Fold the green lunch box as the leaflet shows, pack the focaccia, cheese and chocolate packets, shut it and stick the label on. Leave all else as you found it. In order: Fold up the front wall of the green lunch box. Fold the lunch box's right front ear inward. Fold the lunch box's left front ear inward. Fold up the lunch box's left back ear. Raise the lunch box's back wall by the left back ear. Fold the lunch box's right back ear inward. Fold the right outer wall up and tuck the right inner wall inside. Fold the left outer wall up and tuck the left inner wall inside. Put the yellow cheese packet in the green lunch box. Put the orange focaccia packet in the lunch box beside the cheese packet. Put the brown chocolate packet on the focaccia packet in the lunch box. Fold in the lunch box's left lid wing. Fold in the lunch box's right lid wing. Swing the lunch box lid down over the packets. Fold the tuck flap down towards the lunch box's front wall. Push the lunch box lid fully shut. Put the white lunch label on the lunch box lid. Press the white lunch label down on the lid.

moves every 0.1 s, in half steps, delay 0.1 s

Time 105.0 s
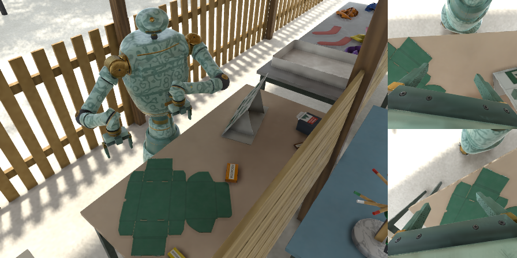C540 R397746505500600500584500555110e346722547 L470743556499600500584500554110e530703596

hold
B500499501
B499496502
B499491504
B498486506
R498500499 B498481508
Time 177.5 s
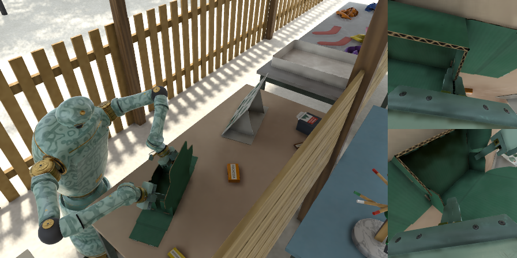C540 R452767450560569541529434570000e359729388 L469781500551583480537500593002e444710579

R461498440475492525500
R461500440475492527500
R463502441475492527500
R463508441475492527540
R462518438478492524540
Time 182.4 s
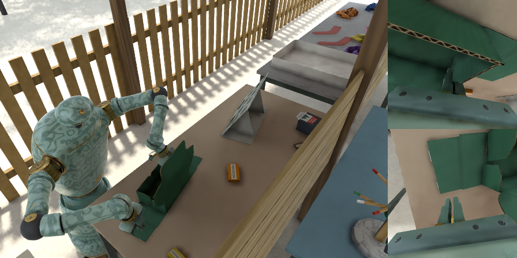C540 R433770413526595518538473589007e349718385 L468782500551583480537500593002e444710579

R486526454521512491500
R489542462521510491500
R492554471520508493500
R496542483
hold
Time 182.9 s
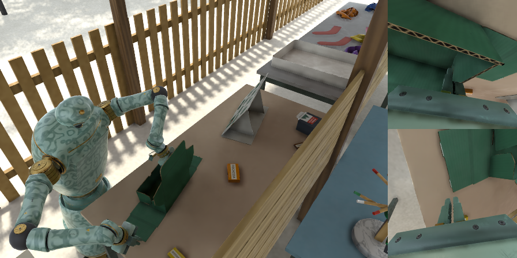C540 R429780402535587533542454578007e338727382 L468782500551583480537500593002e444710579

R503502499500500500500
hold
hold
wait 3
R504502501
hold
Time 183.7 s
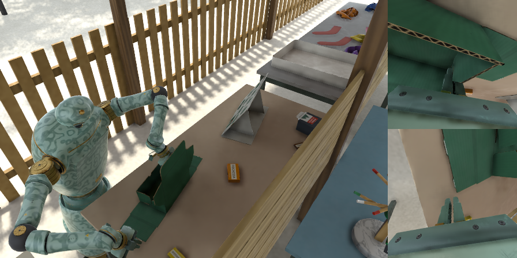C540 R429782401536587534542452577007e337728382 L468782500551583480537500593002e444710579

hold
R503502499
hold
R503500499497498501500
R502488501487494506500
R503478503475490510540
R509480516469486514540e539460511
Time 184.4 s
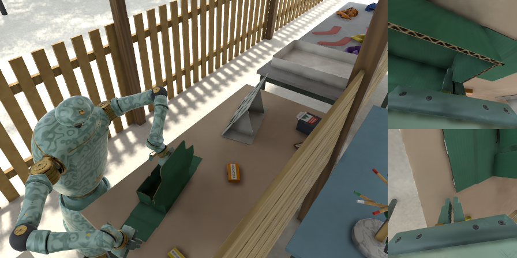C540 R429780401533589530541458581007e340726382 L468782500551583480537500593002e444710579

R516492530470486516534
R522498538469484518500
R521502540470484516500
R515520529479490511500
R509540521490494505500
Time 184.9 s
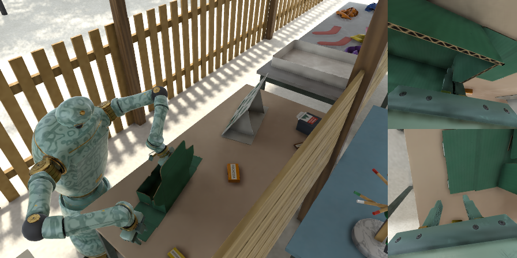C540 R433778409519598509534485593050e353718387 L468782500551583480537500593002e444710579

R508536523
R514514531
R513482533
R512462530
R514454531
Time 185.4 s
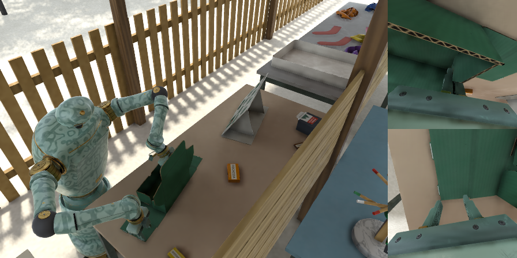C540 R435782416517598505532490594050e359718389 L468782500551583480537500593002e444710579

R516460536502500501490
R515466540504500500500
R512472535507500498467
R500482500510504495500
R486492463513508494500
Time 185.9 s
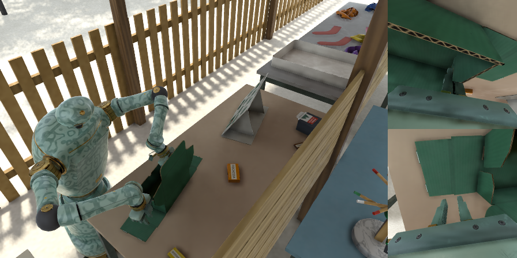C540 R438772425518598508532487594009e363714392 L468782500551583480537500593002e444710579

R476498439516510493500
R476498439516510491500
R481506443516510491500
R483518449519510490500
R486524452521510491500
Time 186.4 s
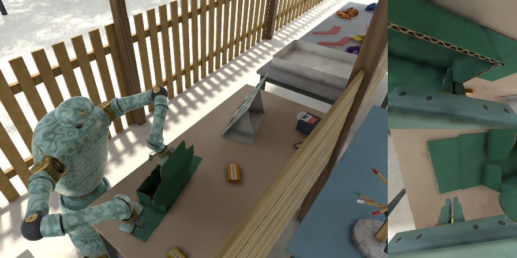C540 R433771413526595519538472588006e349719385 L468782500551583480537500593002e444710579

R486526454521512491500
R489542462521510491500
R492554471518508492500
R496542483
R500516494504502500500
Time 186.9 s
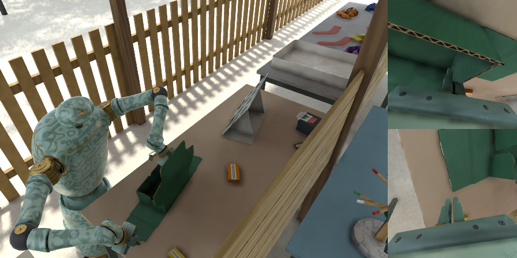C540 R430780402535588533542454578006e338728382 L468782500551583480537500593002e444710579

R503502499
hold
hold
R502488501487494506500
R503476503472488511540
